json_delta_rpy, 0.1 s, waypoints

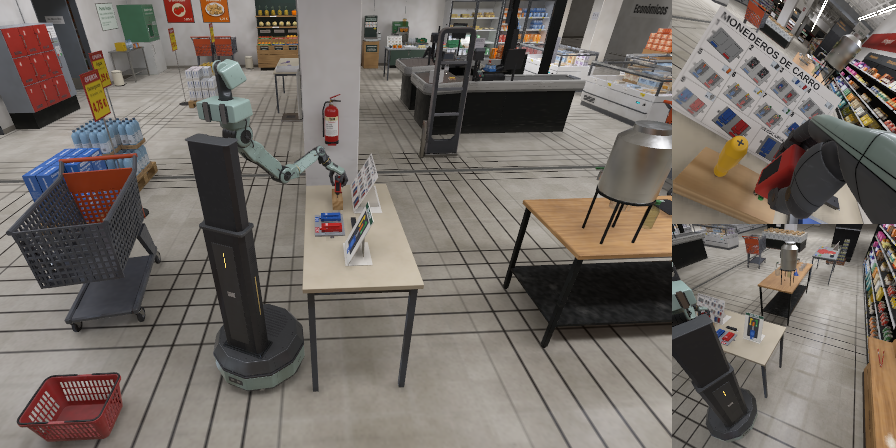R 726 -272 1034, 1 -1 -100, 30 -95 1, 40, tips 18 25 149, 32 82 150, 9 85 150, -14 52 67. Base. Camera -1429 -1126 2133, 79 32 -52, 37 -93 0

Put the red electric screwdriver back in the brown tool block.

{"arm": {"position": {"x": -0.6, "y": 0.1, "z": -2.8}, "rotation": {"roll": 0.1, "pitch": 0.0, "yaw": 0.2}, "thumb": {"thumb_x": 0.4, "thumb_y": 1.2, "thumb_z": -0.2}, "index": {"index_x": 0.0, "index_y": 1.4, "index_z": 0.0}, "middle": {"middle_x": 0.0, "middle_y": 0.9, "middle_z": 0.0}, "ring": {"ring_x": 0.0, "ring_y": -0.1, "ring_z": 0.0}}, "base": {"forward": 0.1, "left": 0.0, "turn_left": 0.0}}
